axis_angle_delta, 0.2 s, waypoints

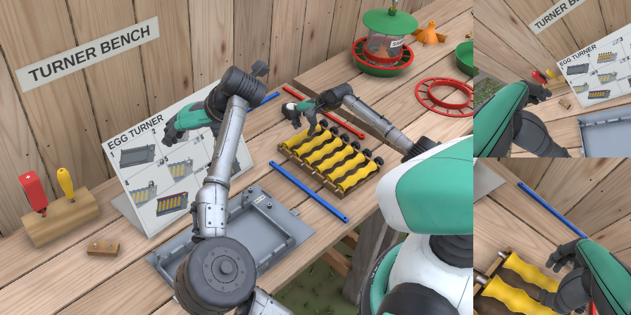R 504 -622 65, -1 -1 -100, 94 -33 0, 36, tips 15 21 124, 24 72 126, 6 73 125, -10 40 66, -21 39 59. L 514 -50 437, 0 0 -100, -100 0 0, 96, tips 15 12 123, 21 -106 124, 4 -106 125, -13 -107 122, -28 -104 102. Base. Camera 81 558 1123, 36 -62 -70, -86 -51 1

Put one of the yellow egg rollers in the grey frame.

right position: 0.6 -0.4 -3.5; gripper: 3.6; thumb: 0.0 0.0 0.0; index: 0.0 0.1 0.0; middle: 0.0 -0.1 0.0; ring: 0.0 -0.1 0.0; little: 0.0 0.0 0.1
left position: 0.0 0.0 0.0; rotation: 0.99 0.09 0.13 0.2
base: 0.0 0.0 0.0
